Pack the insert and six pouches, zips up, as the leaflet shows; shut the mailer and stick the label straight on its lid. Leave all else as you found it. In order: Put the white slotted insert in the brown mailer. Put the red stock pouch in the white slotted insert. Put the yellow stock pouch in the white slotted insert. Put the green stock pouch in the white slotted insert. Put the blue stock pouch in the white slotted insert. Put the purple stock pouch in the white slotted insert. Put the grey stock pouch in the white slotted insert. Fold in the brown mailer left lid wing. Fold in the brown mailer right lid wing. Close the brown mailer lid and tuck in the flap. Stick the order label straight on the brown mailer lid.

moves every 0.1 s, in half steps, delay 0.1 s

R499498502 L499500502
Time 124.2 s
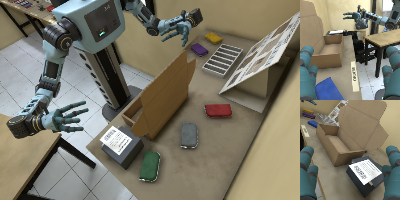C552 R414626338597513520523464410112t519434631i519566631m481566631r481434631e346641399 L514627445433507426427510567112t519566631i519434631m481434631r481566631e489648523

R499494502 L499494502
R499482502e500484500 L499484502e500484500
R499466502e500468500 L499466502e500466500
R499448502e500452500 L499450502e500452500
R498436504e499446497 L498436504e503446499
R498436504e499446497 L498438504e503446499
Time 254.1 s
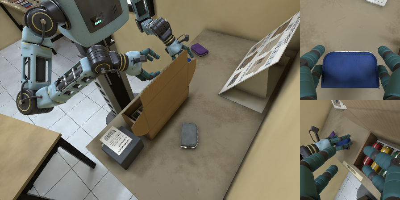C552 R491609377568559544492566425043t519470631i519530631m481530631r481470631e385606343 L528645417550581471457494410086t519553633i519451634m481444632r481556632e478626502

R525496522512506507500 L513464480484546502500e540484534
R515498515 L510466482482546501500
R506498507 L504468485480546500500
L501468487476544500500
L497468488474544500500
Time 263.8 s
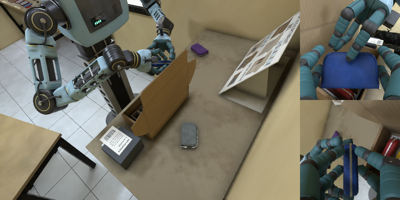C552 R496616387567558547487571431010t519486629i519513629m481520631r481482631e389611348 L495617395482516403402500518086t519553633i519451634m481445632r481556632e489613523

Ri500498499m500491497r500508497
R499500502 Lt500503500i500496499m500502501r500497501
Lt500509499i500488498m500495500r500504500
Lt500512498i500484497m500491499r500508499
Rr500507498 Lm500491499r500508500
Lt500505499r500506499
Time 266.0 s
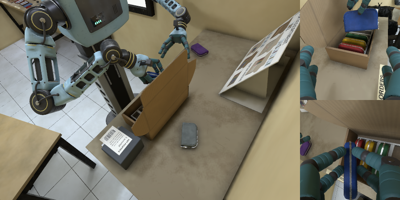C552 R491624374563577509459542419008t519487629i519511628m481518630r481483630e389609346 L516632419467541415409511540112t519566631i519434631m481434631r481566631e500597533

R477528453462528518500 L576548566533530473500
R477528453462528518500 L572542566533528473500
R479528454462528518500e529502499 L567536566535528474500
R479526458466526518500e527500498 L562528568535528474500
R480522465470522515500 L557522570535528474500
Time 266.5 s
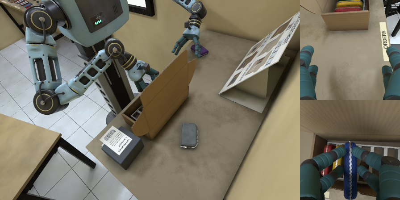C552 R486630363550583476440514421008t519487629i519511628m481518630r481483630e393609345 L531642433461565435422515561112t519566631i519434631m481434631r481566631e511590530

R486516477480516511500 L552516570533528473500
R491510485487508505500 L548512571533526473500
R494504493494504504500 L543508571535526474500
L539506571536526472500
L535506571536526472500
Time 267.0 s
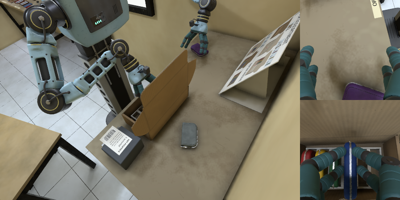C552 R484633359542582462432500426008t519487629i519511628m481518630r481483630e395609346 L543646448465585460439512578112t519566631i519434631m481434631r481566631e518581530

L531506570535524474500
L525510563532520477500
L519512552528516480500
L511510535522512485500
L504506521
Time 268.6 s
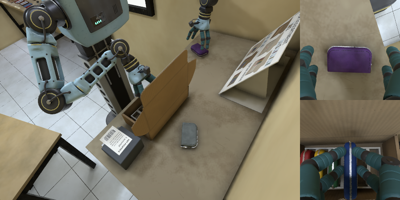C552 R484633359542582461432500426008t519487629i519511628m481518630r481483630e396609346 L550649463479597489455500589112t519566631i519434631m481434631r481566631e520574530

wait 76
L498500499
R497504501 L498508499
R499510502498500499500 L500520500500502500500
R500524504 L501536498500504500500
R500536504 L501548498501506498500t500494500i500506500m500506500r500494500
R500548504 L499552497t500488500i500512500m500512500r500488500
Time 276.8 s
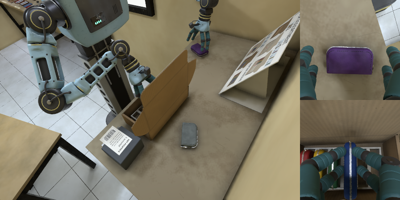C552 R484635359542582461432500426008t519487629i519511628m481518630r481483630e395610347 L550653463478597489456500590112t519566631i519434631m481434631r481566631e519580529

R499552502 L497548497t500489500r500489500
R497550501e483522525 L496536498t500497501i500505501m500505501r500495501
R497548501 L494526498t500498502i500506502m500509503r500490503
R496540498 L496514498500500500500t500498501i500506502m500510503r500489503
R494530498e486514518
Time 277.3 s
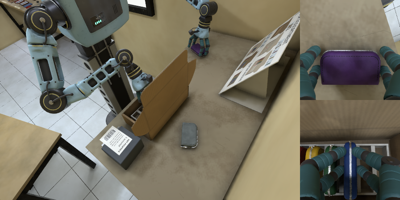C552 R484646360542582461432499426008t519487629i519511628m481518630r481483630e392614351 L550661462479597490457500590092t519555633i519447633m481441631r481560631e518586527

R495520496t500498501i500503501m500495499r500504499 Lt500498500r500489503
Rt500494501i500508502m500500499r500499500
R496504498t500492502i500511503m500503501r500496501 L497496501m500509502
Rm500503501r500495501 L498490499
R498496499m500503501r500495501 L498472499
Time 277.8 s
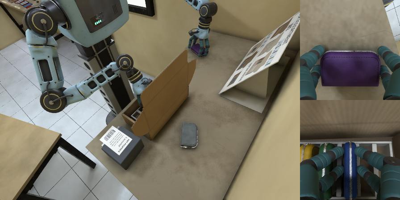C552 R484649359542582461432500426022t519480631i519519630m481520631r481481631e390615352 L550661462479597490457500590086t519552633i519450634m481443632r481558632e518586527

R498488499 L496454494498498504500
R496466498m500501500r500496500 L485440480493496510500r500491502
R497444503t500494500i500506500m500505500r500492500 L468436462487494516500
R500422511503498499500t500491500i500508500m500508500r500492500 L451440442481492524500
R507408525507492499500i500507500r500495500e538492492 L438446426474488530500
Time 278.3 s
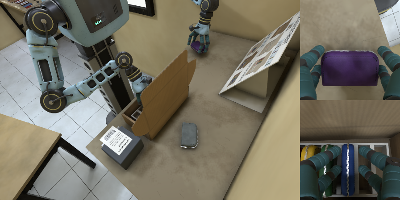C552 R484643359542582461432500426033t519475631i519524631m481525631r481474631e392614352 L547652458473595485455501589086t519552633i519451634m481444632r481556632e519582528

R518400545515488496500e550494495 L432450414472486536500
R528398562522486490500r500499500e561498505 L428452410470486539500
R533396575527488483500e569506517 L426452409468486539500
R534396582529494478500e573510527 L426452409468486539500
R527398584526502474500e575510534 L424452408468486539500
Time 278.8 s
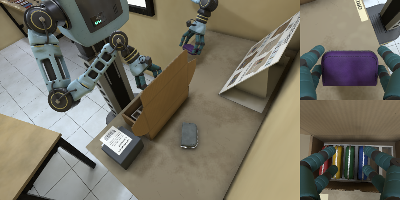C552 R489622371550583475439514422044t519470631i519529631m481530631r481470631e404615353 L533641440453581464446506584086t519552633i519451634m481444632r481555633e518590524

R516404583524508475500e575506539 L424452408468486539500
R507420570517508481500 L424452408468486539500
R502440555511506485500 L424452408468486539500
R498464534506504492500 L425452407468484539500
L425452407468484539500
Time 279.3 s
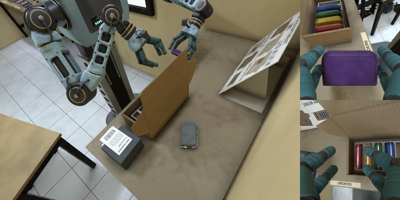C552 R493605386561577484439533428044t519470631i519530631m481530631r481470631e417615360 L517631421439556444436506577086t519552633i519451634m481445632r481555633e514602518

L422452408468484539500
R497498501 L424454408470486539500
L427456412471486538500
L433460419472488534500
L446468438477488527500
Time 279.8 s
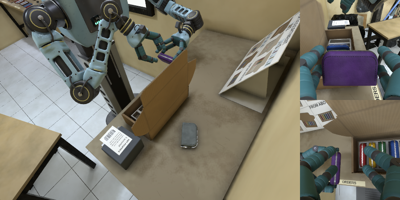C552 R493604387562577484439534428044t519470631i519530631m481530631r481470631e418615360 L501621402434525429427502569086t519552633i519451634m481445632r481555633e506614510

L462478457483492519500
L477486477
hold
L495498496
hold
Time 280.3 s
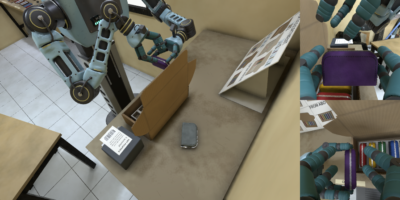C552 R493604387562577484439534428044t519470631i519530631m481530631r481470631e418615360 L495617395435511425424500565086t519552633i519451634m481445632r481555633e502617506

hold
hold
L497498501
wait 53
R499506502501500498500
R500516504
R502530510e477516514
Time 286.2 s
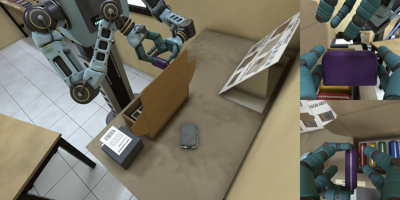C552 R493604387562577484439535429044t519470631i519530631m481530631r481470631e417616360 L495617395435511425424500565086t519552633i519451634m481445633r481555633e502617506

R503540512t500506500i500494500m500493500r500506500e471526527
R505542513t500513500i500488500m500487500r500512500e471528533
R504538511t500513500i500488500m500487500r500512500e474524530
R503526508501502498500t500506500i500494500m500494500r500506500e483518525
Rt500504498i500494498m500493498r500506498e489514521
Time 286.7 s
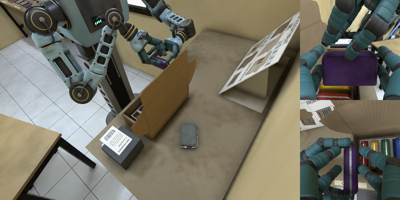C552 R494612389562577484439535429021t519482631i519519631m481520632r481480631e412620366 L495617395435511425424500565086t519552633i519451634m481445632r481555633e502617506

Rt500505498i500492497m500490496r500510497
R499502502t500504498i500492497m500489496
Ri500495498r500509497
Rm500491497
Lt500504500i500496500m500502501r500497501
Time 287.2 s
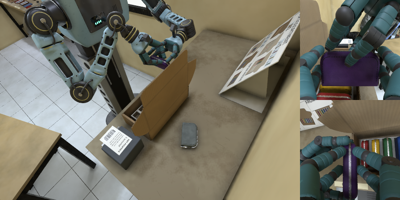C552 R495613390563576484439535429008t519487629i519511628m481518631r481482631e412621368 L495617395435511425424500565086t519552633i519451634m481444632r481556632e502618506

Lt500509499i500489499m500495500r500504500
Lt500512499i500485498m500491499r500509499
Lt500509499i500487498m500492499r500508499
Lt500505499i500492498m500494499r500506499
Lm500498500r500502500
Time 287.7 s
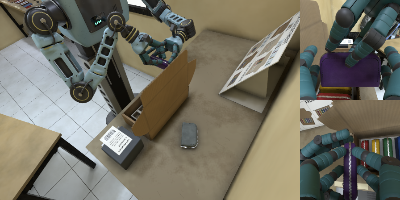C552 R495613390563576484439535429008t519487629i519511628m481518631r481482630e412621368 L495617395435511425424500565112t519565632i519436632m481435631r481565631e502618506

hold
Lr500499500
L499500502
L503498508
R495500496497500501500e497502507 L515496522
R492504488497500503500e491506511 L526494535
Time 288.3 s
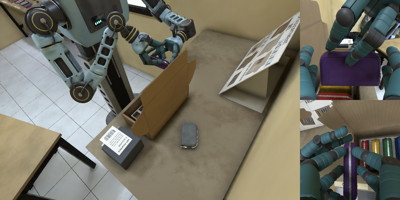C552 R495613389563576484439535429008t519487629i519511628m481518631r481482630e411621368 L496617396435511425424500565112t519566631i519434631m481434631r481566631e502617507

R486514468492502508500e480508511 L535494545
R477524442488502512500 L535494545
R465532413481504518500 L526494535
R454538393477504523500 L515496520
R446542383474504524500e439484445 L506498507500500500500
